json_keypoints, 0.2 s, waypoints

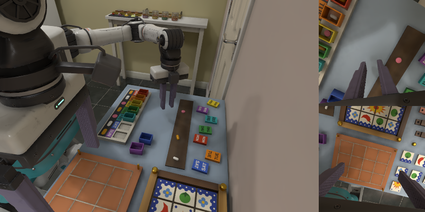R 318 -209 224, 0 0 -100, 0 -100 0, 128. L 436 219 58, -1 0 -100, 86 50 -1, 26. Base. Camera 474 -357 504, -9 78 -62, 99 14 3
{"right": {"points": [317.9, -208.6, 343.6, 317.9, -134.6, 223.6, 317.9, -282.6, 223.6]}, "left": {"points": [436.7, 219.1, 178.3, 455.7, 230.5, 58.1, 416.1, 207.6, 58.4]}, "base": [0.0, 0.0, 0.000]}

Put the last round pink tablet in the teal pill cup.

{"right": {"points": [317.6, -208.7, 343.8, 317.6, -134.7, 223.8, 317.6, -282.7, 223.8]}, "left": {"points": [471.0, 232.7, 173.3, 493.6, 237.7, 53.3, 448.8, 228.5, 53.2]}, "base": [-0.2, 0.0, 0.000]}
